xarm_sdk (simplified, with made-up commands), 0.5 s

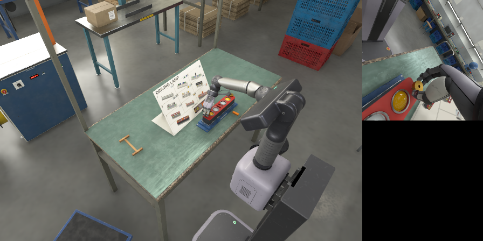R 499 -297 905, 4 3 -100, -21 98 2, 19, tips 12 22 104, 20 54 105, 4 54 105, -9 36 47. Base. Camera -41 548 1915, 45 -51 -74, -74 -67 1
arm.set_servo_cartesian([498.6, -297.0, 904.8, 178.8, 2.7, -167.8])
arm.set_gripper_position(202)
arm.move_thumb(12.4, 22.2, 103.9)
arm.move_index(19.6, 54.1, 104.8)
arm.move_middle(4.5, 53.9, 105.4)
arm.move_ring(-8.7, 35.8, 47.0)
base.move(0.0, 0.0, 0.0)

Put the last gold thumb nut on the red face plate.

arm.set_servo_cartesian([498.8, -297.5, 898.6, 178.7, 2.8, -167.9])
arm.set_gripper_position(44)
arm.move_thumb(13.0, 38.2, 98.9)
arm.move_index(18.5, 46.1, 102.2)
arm.move_middle(4.5, 46.0, 102.2)
arm.move_ring(-8.7, 35.9, 47.0)
base.move(0.2, 0.2, 0.0)
